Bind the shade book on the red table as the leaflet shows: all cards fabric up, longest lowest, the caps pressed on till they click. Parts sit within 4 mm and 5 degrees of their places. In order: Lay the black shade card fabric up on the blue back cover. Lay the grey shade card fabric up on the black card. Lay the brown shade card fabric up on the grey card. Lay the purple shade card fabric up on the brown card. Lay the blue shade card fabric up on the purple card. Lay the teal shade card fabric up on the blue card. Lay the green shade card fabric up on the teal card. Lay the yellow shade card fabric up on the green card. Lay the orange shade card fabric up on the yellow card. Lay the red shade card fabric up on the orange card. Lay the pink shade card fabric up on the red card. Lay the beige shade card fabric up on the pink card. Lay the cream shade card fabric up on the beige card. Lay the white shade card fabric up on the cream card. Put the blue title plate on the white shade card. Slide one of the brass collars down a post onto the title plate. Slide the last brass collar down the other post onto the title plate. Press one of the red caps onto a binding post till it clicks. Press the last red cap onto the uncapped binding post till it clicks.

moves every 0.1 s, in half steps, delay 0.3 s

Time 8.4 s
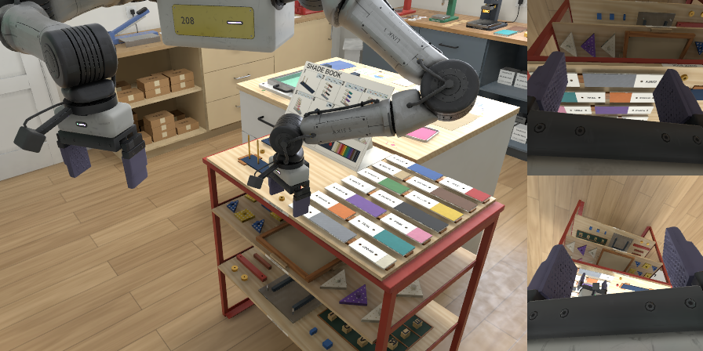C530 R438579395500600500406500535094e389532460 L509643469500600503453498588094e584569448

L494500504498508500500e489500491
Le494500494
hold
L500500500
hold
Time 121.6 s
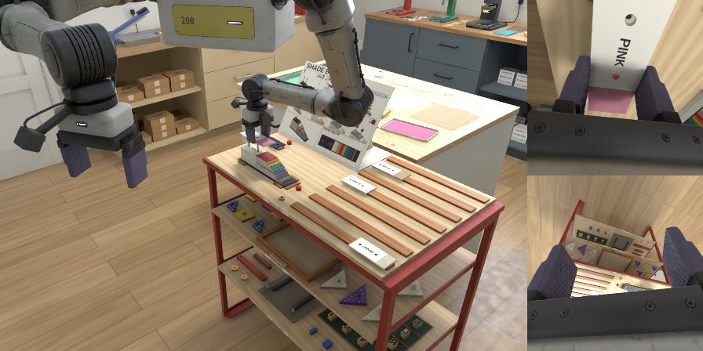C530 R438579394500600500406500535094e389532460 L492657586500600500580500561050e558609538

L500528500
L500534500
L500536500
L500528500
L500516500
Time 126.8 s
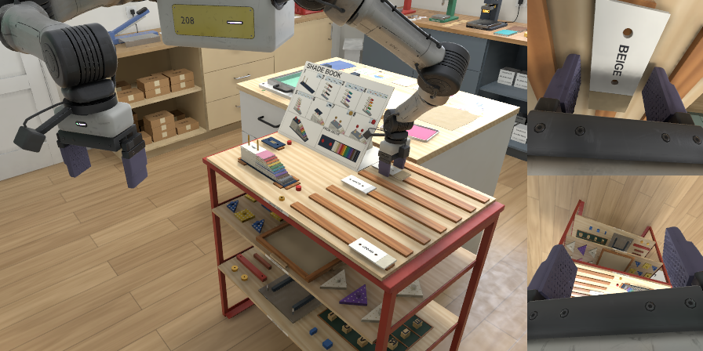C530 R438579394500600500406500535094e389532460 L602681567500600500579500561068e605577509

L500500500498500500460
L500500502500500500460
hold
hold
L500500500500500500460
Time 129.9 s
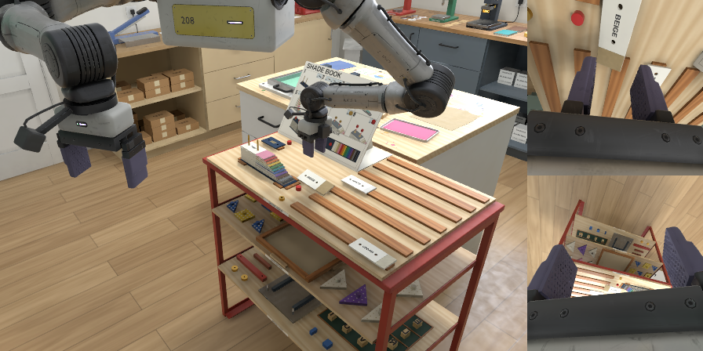C530 R438579394500600500406500535094e389532460 L533654554500600499579500561039e595590505

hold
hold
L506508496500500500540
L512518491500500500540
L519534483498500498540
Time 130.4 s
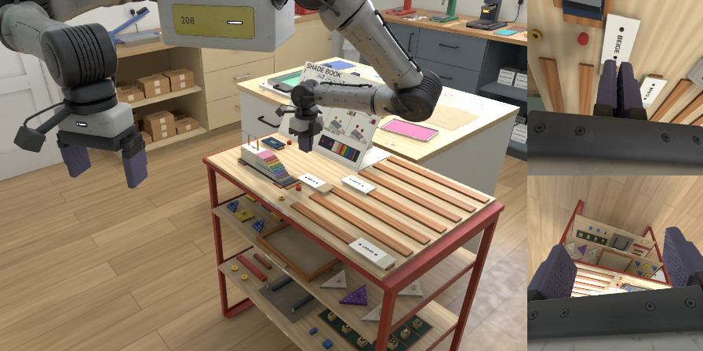C530 R438579395500600500406500535094e389532460 L529654558500600499579500561000e592593508

L527548476498500498540
L531556474498502498540
L527556476498502498540
L517542487500500498540
L508526494500500500540
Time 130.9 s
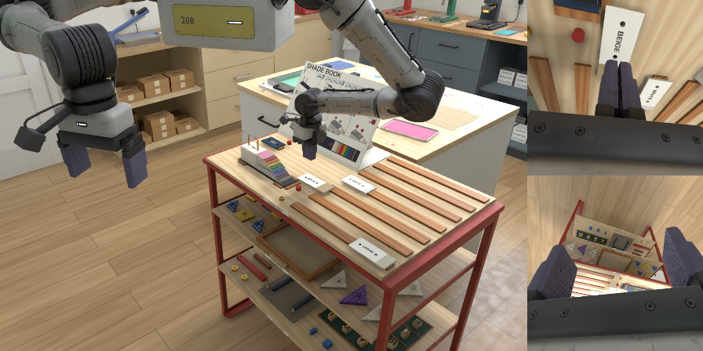C530 R438579395500600500406500535094e389532460 L534663553501600498579500561010e593592504

L504512496500500500534
L500504498
hold
hold
hold
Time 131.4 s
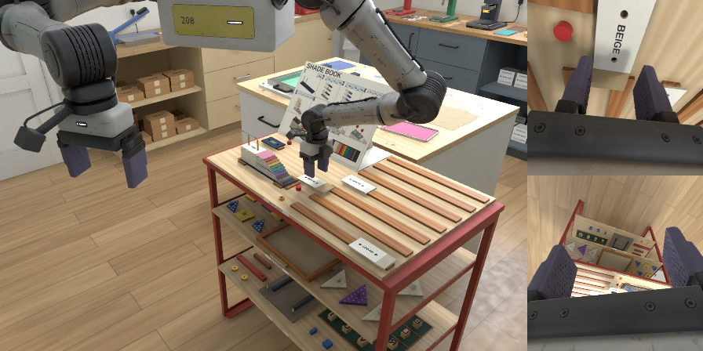C530 R438579394500600500406500535094e389532460 L537671550502600498580500561055e593592503

L500508500
L500520500
L500534500
L502540502
L502534500
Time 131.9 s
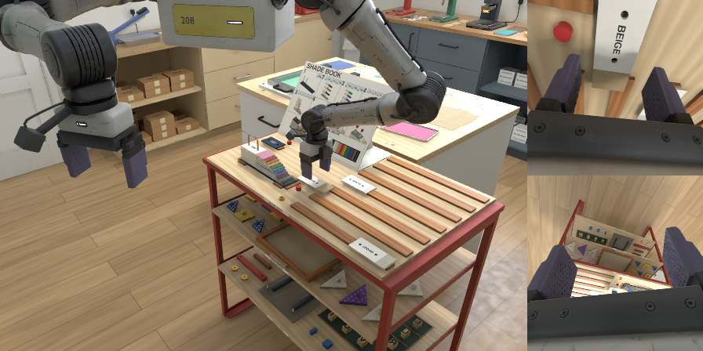C530 R438579394500600500406500535094e389532460 L537672551502600498580500561067e593592503

L500522500
L500512500
hold
hold
L500500500500500500460
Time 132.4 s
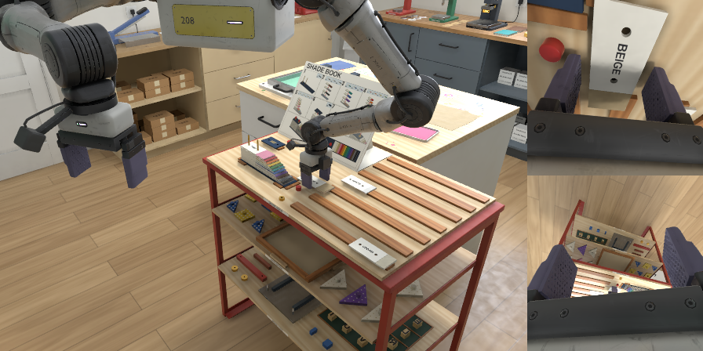C530 R438579394500600500406500535094e389532460 L537681551502600498580500561067e590595504

L500500500500500500460
L500500500500500500460
hold
L500500500500500500460
L500500500500500500460
L500500500500500500490
L500500500500500500490
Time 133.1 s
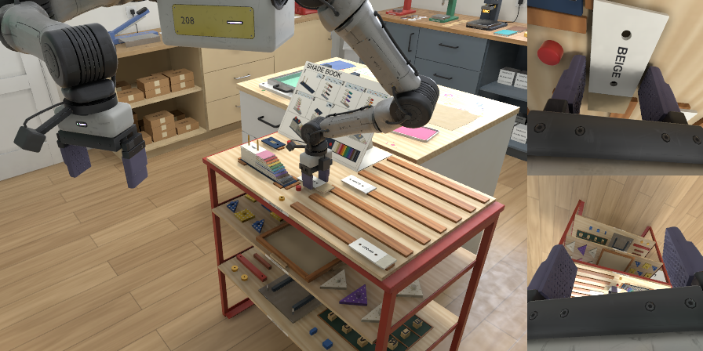C530 R438579394500600500406500535094e389532460 L537681551502600498580500561050e590595504

L500498500500500500490
L500486500e502498492
L498472502
L487450511
L473434522
L454434537
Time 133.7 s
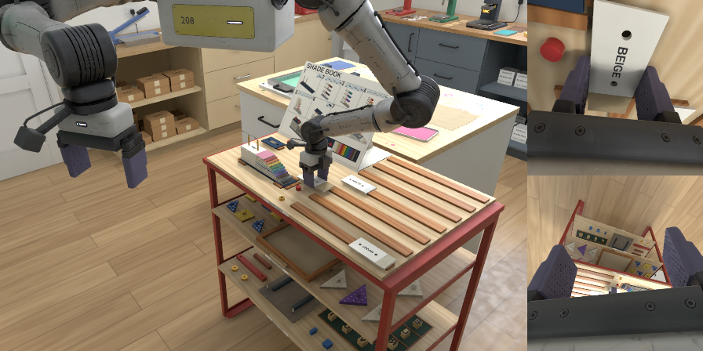C530 R438579394500600500406500535094e389532460 L537678551502600498580500561049e590594503

L439442548500500502500
L427450556
L421458561e445540559
L417464563502500502500
L418466565
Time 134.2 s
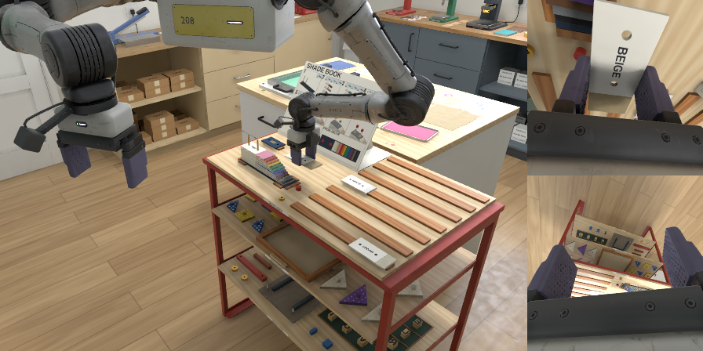C530 R438579394500600500406500535094e389532460 L526663560501600498580500561049e589596510

L418470565
L416478565
L421492561502500502500
L431506554e431514546
L456516535
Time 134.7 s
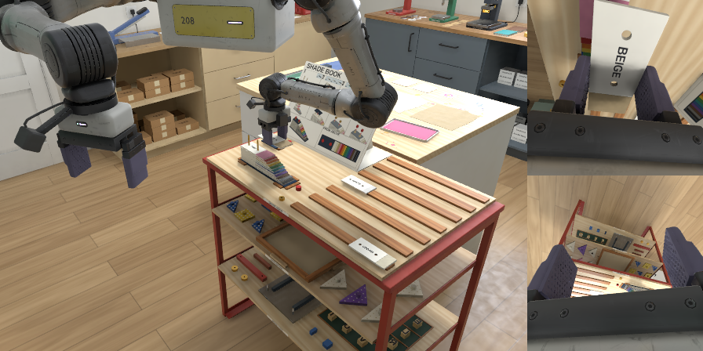C530 R438579395500600500406500535094e389532460 L501653579501600499580500561049e567607532

L477520517
L494512506
hold
hold
hold
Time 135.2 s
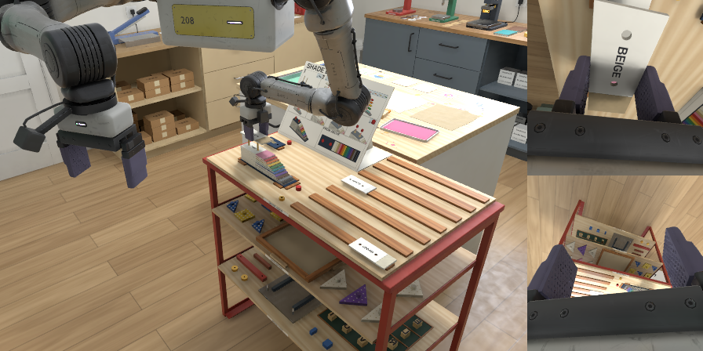C530 R438579394500600500406500535094e389532460 L490656588500600500580500561049e556609540

L500506498
L498512498
L498512500
L500510500
L500512500
L500514500
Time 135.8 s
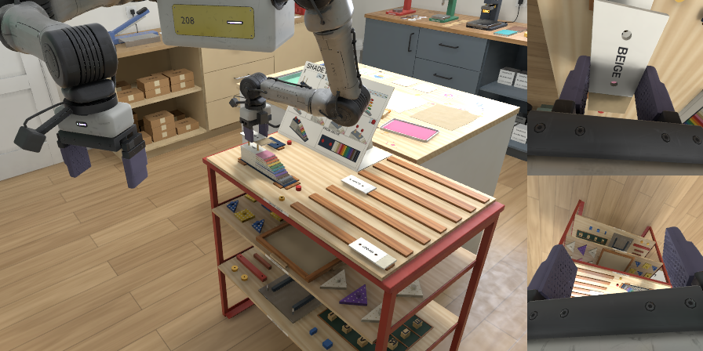C530 R438579394500600500406500535094e389532460 L490657587500600500580500561049e556609539

L500510500
hold
hold
hold
L500512500
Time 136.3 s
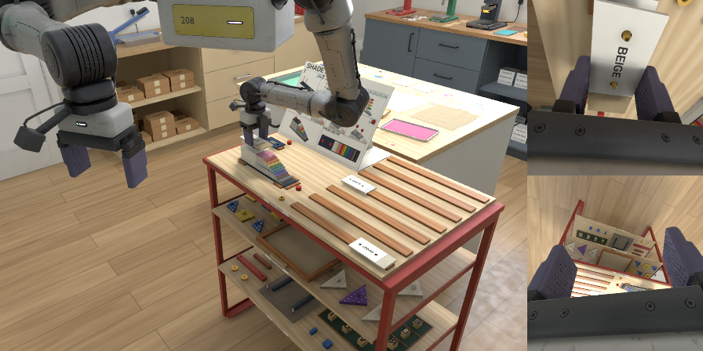C530 R438579394500600500406500535094e389532460 L490661588500600500580500561049e555609539

L500526500
L498530500
L500528500
L500520500
L500510500
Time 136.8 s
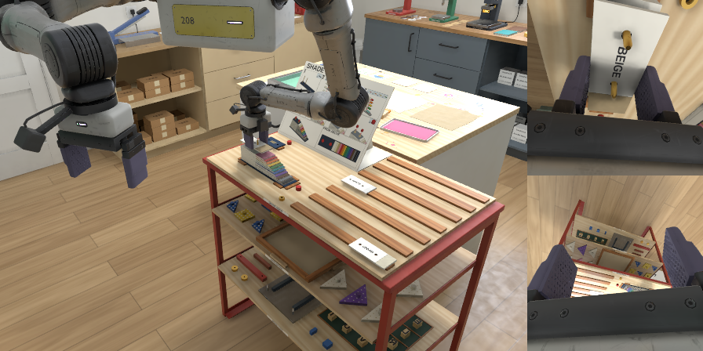C530 R438579394500600500406500535094e389532460 L490664588500600500580500561049e555609539

L500504500
hold
hold
L500502500500500500518
hold
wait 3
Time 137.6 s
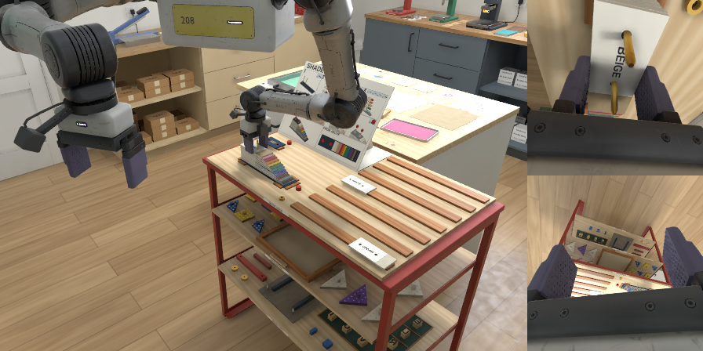C530 R438579394500600500406500535094e389532460 L490668588500600500580500561049e554610538

hold
L502494498
L502482496
L511472483
L524466463
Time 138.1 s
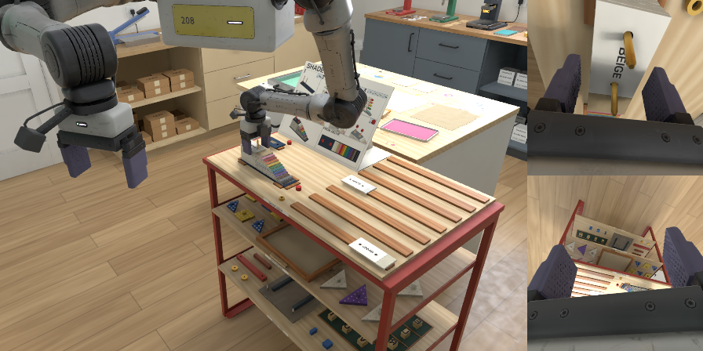C530 R438579395500600500406500535094e389532460 L490667587500600500580500561067e554610538

L537474438
L548490421e554496435
L553500413
L553504411
L553506411
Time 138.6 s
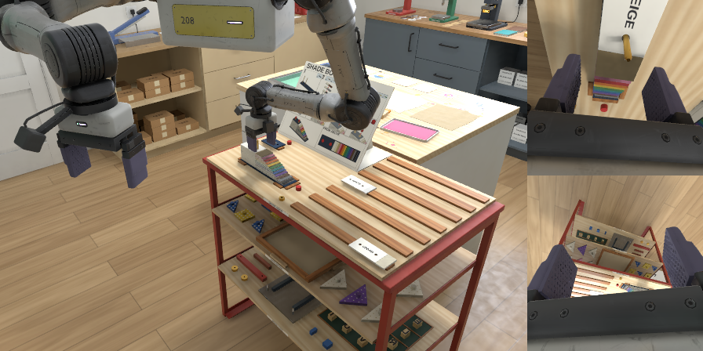C530 R438579395500600500406500535094e389532460 L496661577500600500580500561067e561609533

L553508411
L553508411
L553506411
L553506413
L553506411e546452427
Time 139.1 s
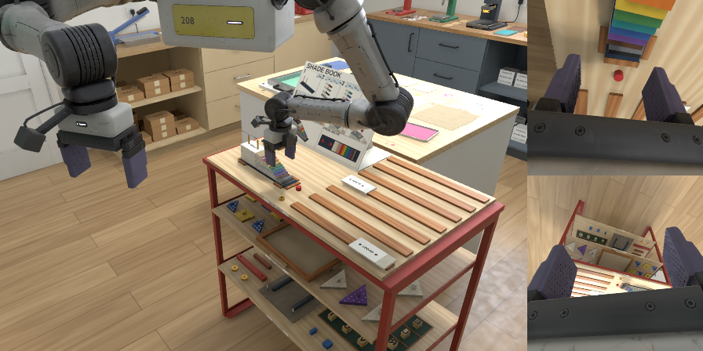C530 R438579394500600500406500535094e389532460 L512662550500600500580500561067e581602508

L553506411
L553506411
L553506413
L553506413
L553506411
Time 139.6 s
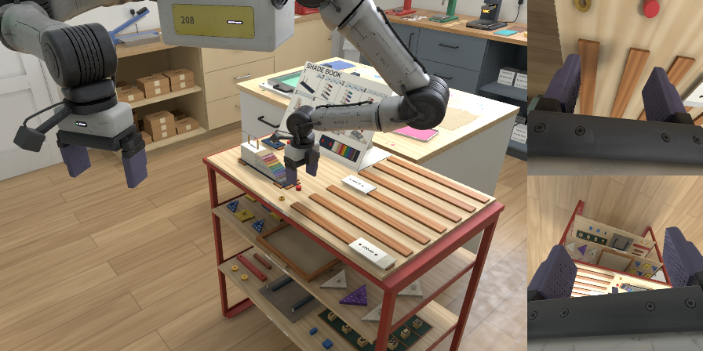C530 R438579394500600500406500535094e389532460 L527664525500600500580500561067e594588490

L553506413
L555506411
L555506411
L553504411
L551504413
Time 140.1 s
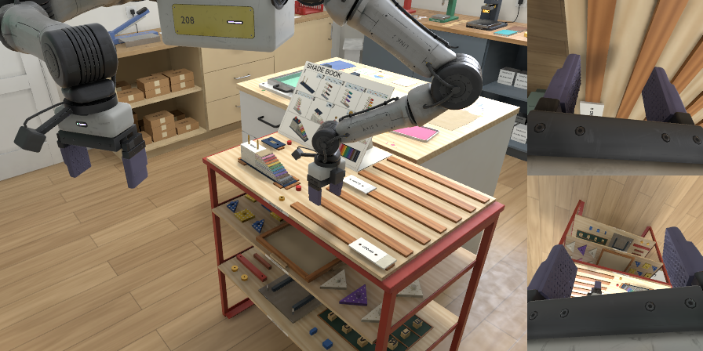C530 R438579394500600500406500535094e389532460 L541666501500600500580500561067e603571478

L553506413
L553506413
L551508415
L546512421
L535516442
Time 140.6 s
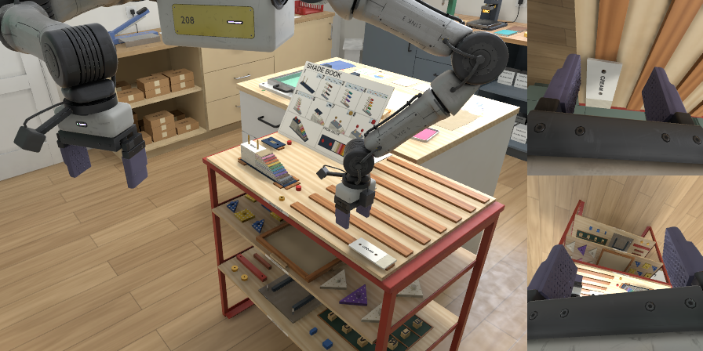C530 R438579394500600500406500535094e389532460 L555667479500600500580500561067e607559472

L520516465
L509514485
hold
hold
hold
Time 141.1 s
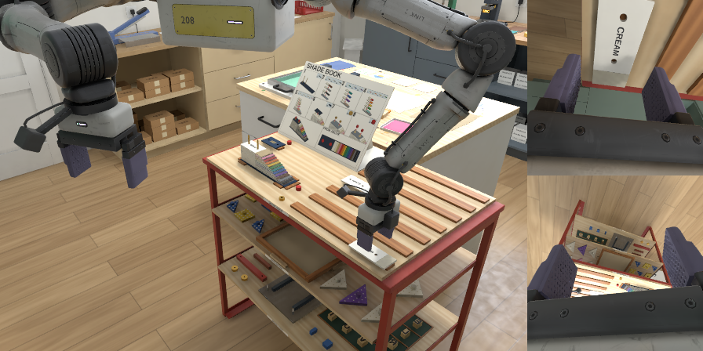C530 R438579394500600500406500535094e389532460 L564671463500600500580500561067e607555469

L500510500
L500520500
L500532502500498500500
L500540502
L500534500
L500522500
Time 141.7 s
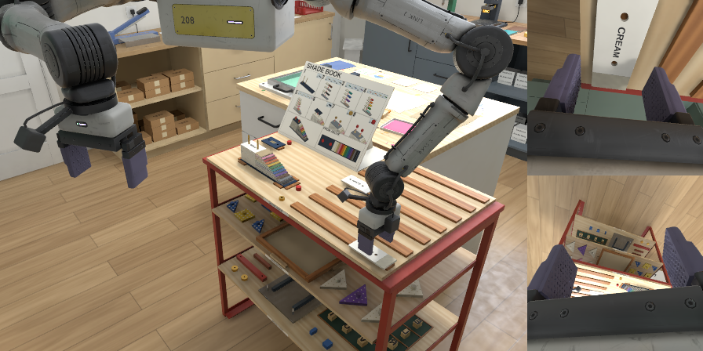C530 R438579394500600500406500535094e389532460 L564674463500600500579500561067e606559469

L500510500
hold
hold
L500500500500500500460
L500500500500500500460
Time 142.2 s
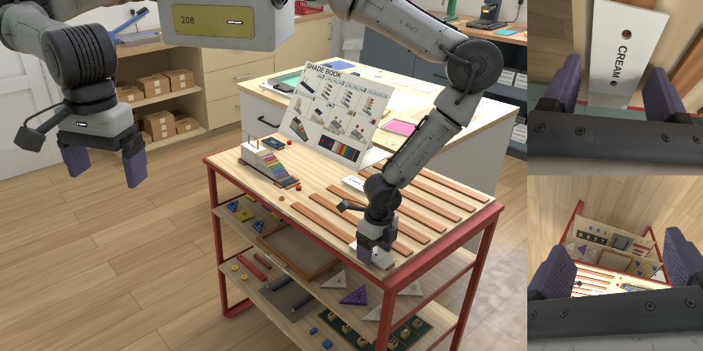C530 R438579394500600500406500535094e389532460 L564681463500600500579500561067e603563469

L500500500500500500460
hold
L500500500500500500460
L500500500500500500460
L500500500500500500460
L500500500500500500490
L500494502500500500490
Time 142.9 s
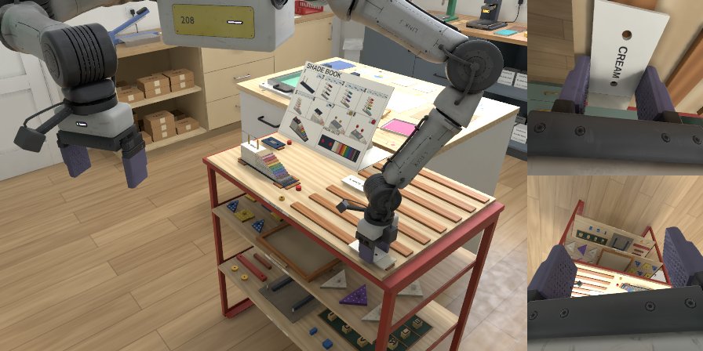C530 R438579394500600500406500535094e389532460 L564681463500600500579500561050e603563469

L500482502500500500490
L493468514
L478456535
L465456558
L456464575
L449472583
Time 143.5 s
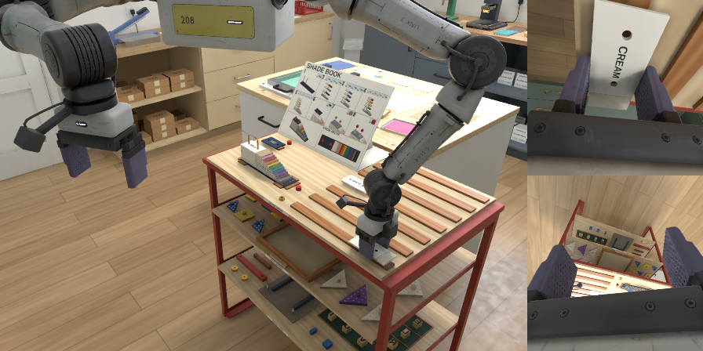C530 R438579394500600500406500535094e389532460 L564677464500600500579500561049e605560469

L447476587e493526510
L445478589
L447478587
L447480589
L447480589
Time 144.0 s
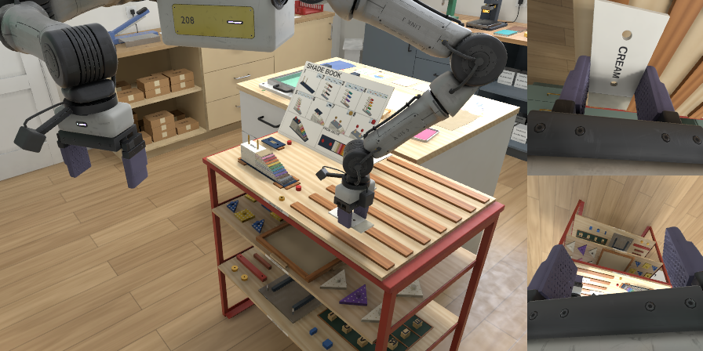C530 R438579395500600500406500535094e389532460 L550666487500600500579500561049e606563474

L445482589
L445482589
L447484589
L447484591
L445486591
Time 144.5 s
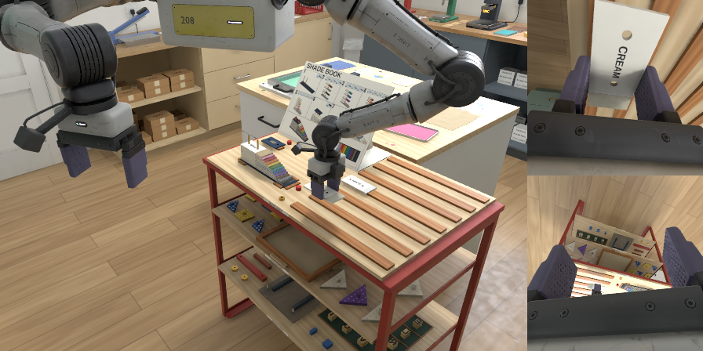C530 R438579394500600500406500535094e389532460 L537661509500600500579500561049e602575481

L445488589
L447488589
L447490589e446554565
L445490589
L445492589
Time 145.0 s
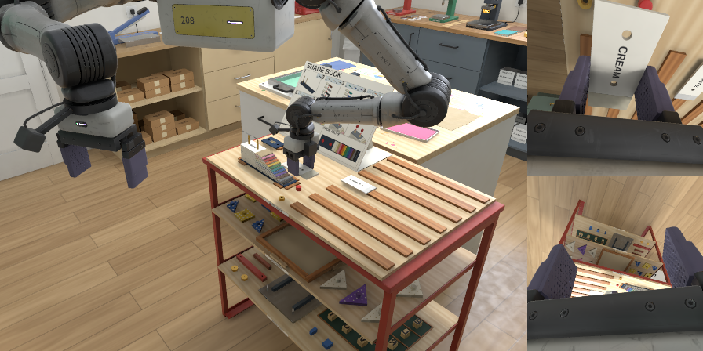C530 R438579394500600500406500535094e389532460 L522657534500600500579500561049e592592496

L447492591
L447494591
L445494589
L445494589
L449498583e438512566
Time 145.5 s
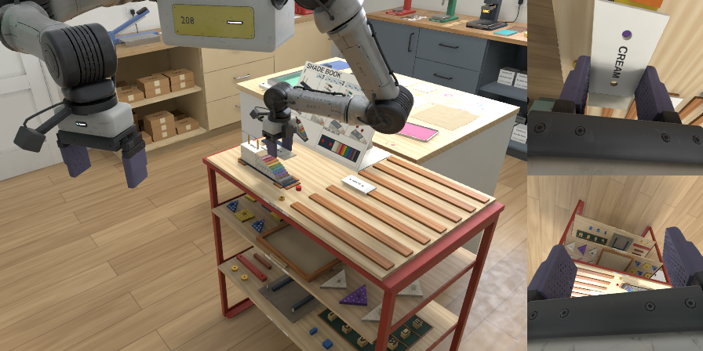C530 R438579395500600500406500535094e389532460 L507655559500600500579500561049e577604516

L454502577e441508555
L465506558
L480512535
L491512517
hold
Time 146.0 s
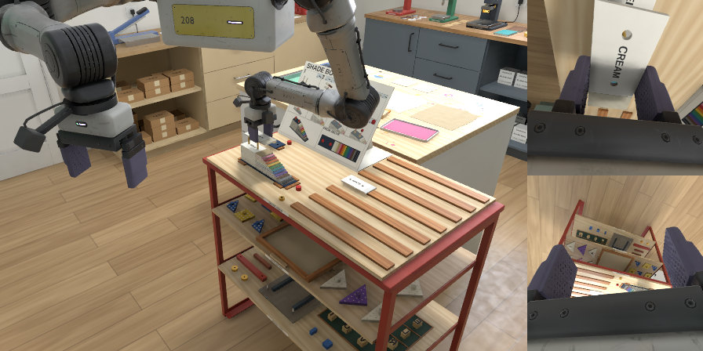C530 R438579394500600500406500535094e389532460 L493654583500600499579500561049e560609536

hold
hold
L500506498
L500512500
L500512500
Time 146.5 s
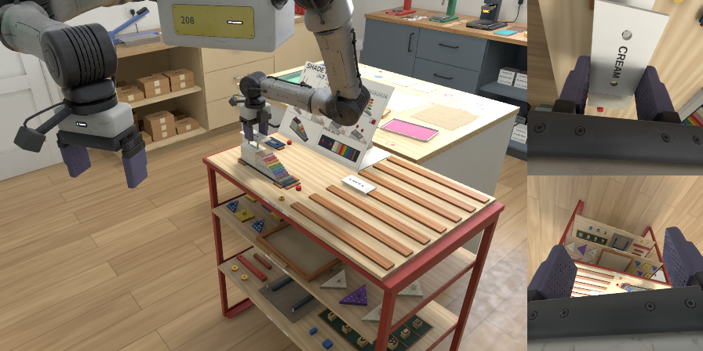C530 R438579394500600500406500535094e389532460 L490656588500600500579500561049e556609540

L500510500
L500512498
L500516500
L500520500
L500524500
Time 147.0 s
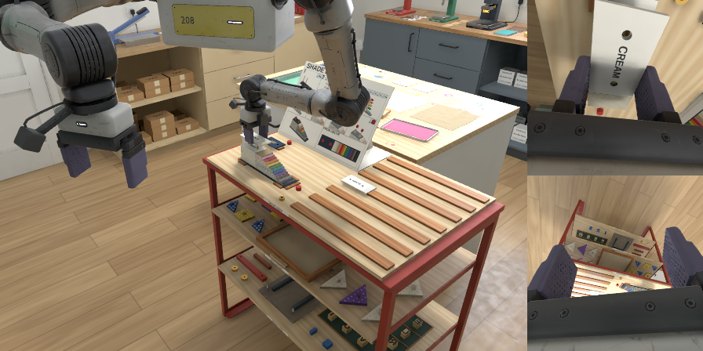C530 R438579394500600500406500535094e389532460 L490659588500600500579500561049e556609539

L500524500
L500522500
L500516500
L500510500
hold
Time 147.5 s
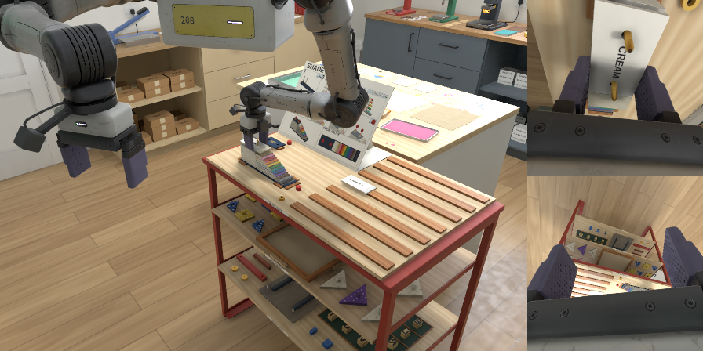C530 R438579394500600500406500535094e389532460 L490665588500600500579500561049e555610539

hold
L500502500500500500518
hold
hold
hold
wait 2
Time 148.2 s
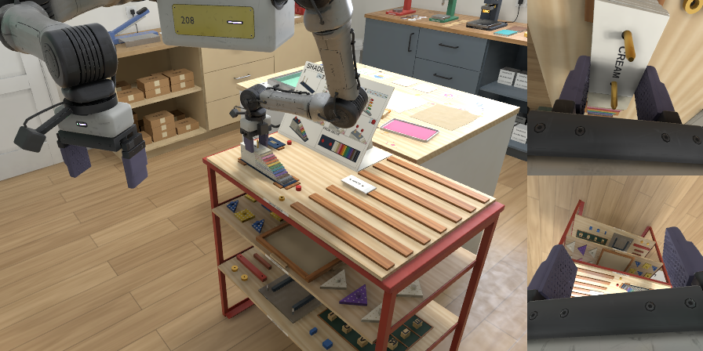C530 R438579394500600500406500535094e389532460 L490667588500600500579500561056e554610538

L500498500
L502488500
L506476498
L520458491
L537448482
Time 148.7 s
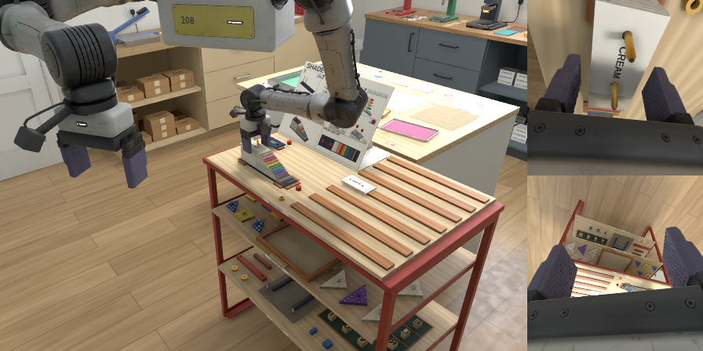C530 R438579394500600500406500535094e389532460 L490666587500600500579500561067e554610538

L560460469
L580482457e571484450
L589498453e575480440
L589508453e575474440
L590512455e571466440
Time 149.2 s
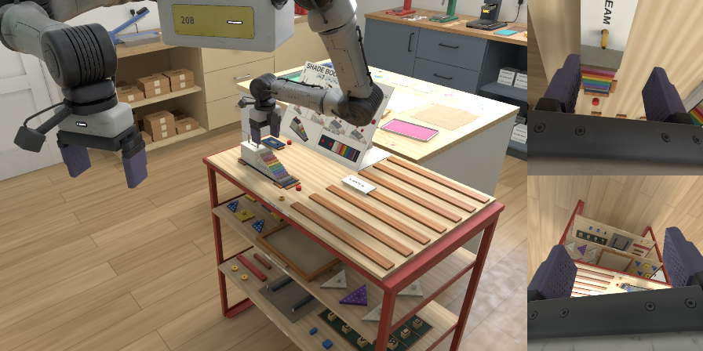C530 R438579395500600500406500535094e389532460 L500656582500600500579500561067e564607535

L589514453
L589516453500502498500
L588518455
L588518455500500500500
L589518453
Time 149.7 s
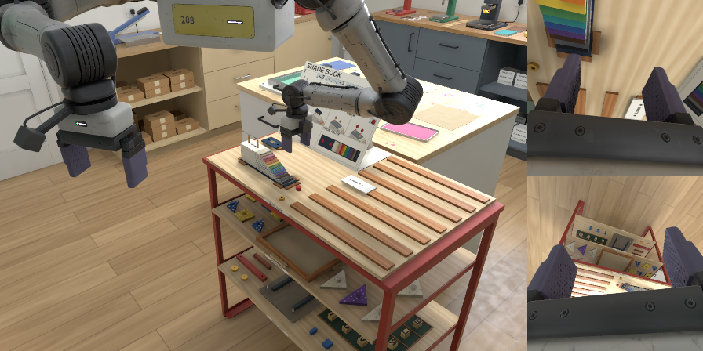C530 R438579394500600500406500535094e389531460 L525658569500600500579500561067e584599518

L589516453e547448445
L590518455e539448448
L588518455
L586518455
L580522459
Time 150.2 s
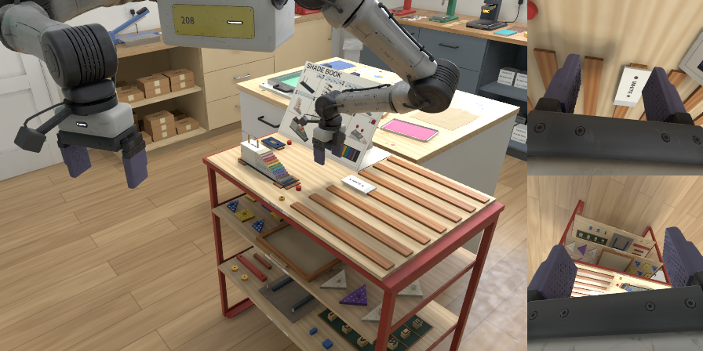C530 R438579394500600500406500535094e389532460 L552664555500600500579500561067e601582500

L568524466
L545522477
L521518487
L506512494
hold
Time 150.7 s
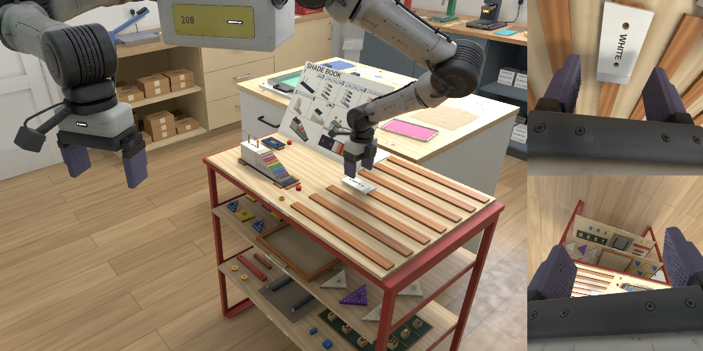C530 R438579394500600500406500535094e389532460 L571669545500600500579500561067e607572494

hold
hold
L500508502
L500518502
L500532502500502500500
L502540500
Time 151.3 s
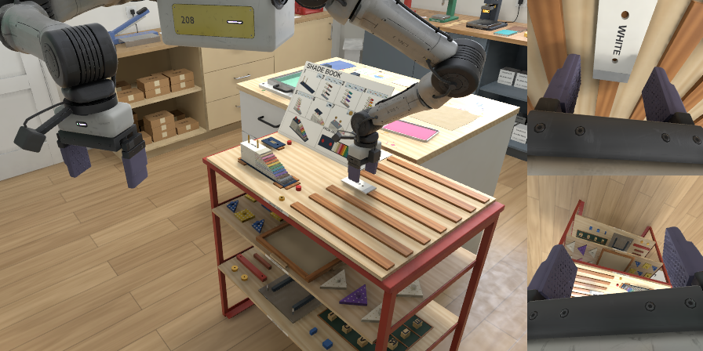C530 R438579394500600500406500535094e389532460 L572671544500600500579500561067e607572493

L500534500
L500522500
L502512500
hold
L500500500
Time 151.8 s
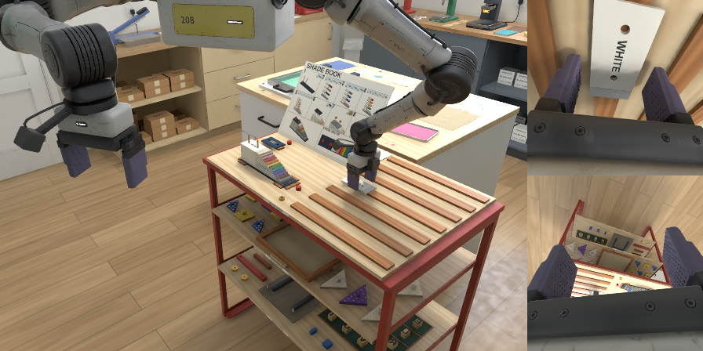C530 R438579394500600500406500535094e389532460 L572680544500600500580500560067e604577495

L500498500500500500460
L500498500500500500460
L500500500500500500460
hold
L500500500500500500460
L500500500500500500460
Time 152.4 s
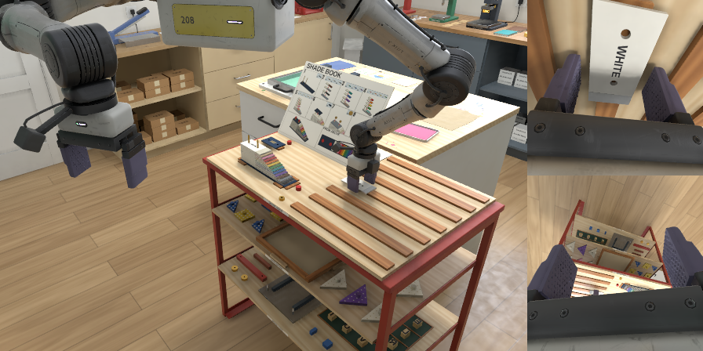C530 R438579394500600500406500535094e389532460 L573681544500600500580500560067e604577495

L500500500500500500460
L500500500500500500490
L500498500500500500490
L498488502500500500490
L494476504
L479462513e504494494
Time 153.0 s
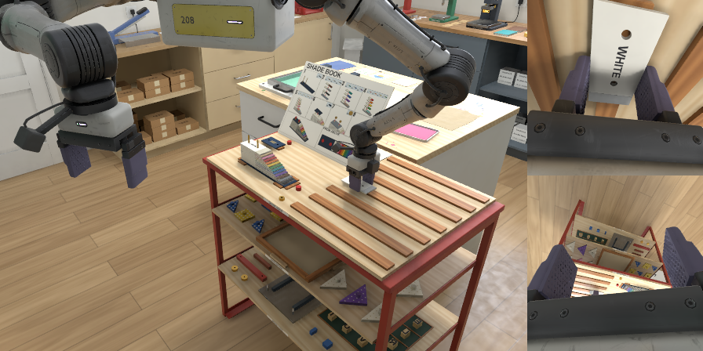C530 R438579394500600500406500535094e389532460 L573681544500600500580500560049e604577495

L459452522
L438454532
L424460540
L414468543
L412470545
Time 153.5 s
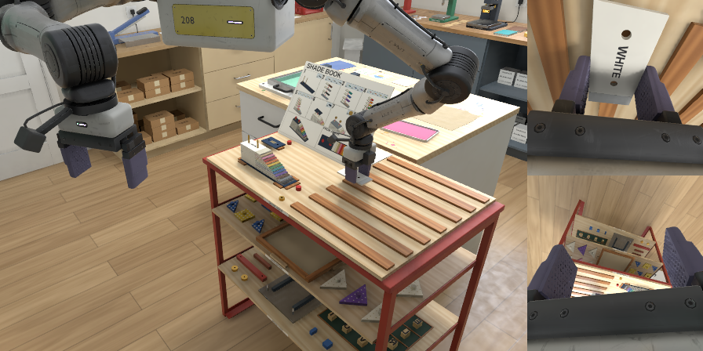C530 R438579394500600500406500535094e389532460 L566671548500600500580500560049e604577496

L412470545e462550542
L412472545e456552545
L412472545e453550549
L413474547
L412476545
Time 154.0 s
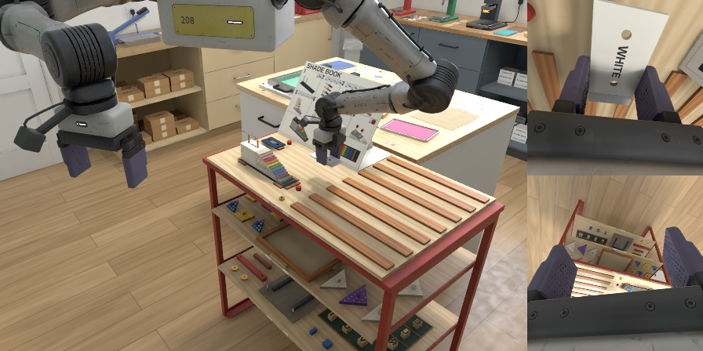C530 R438579395500600500406500535094e389532460 L543662560500600500580500560049e595590507

L412476545
L410478545
L411482547e427538558
L411488547
L412494545
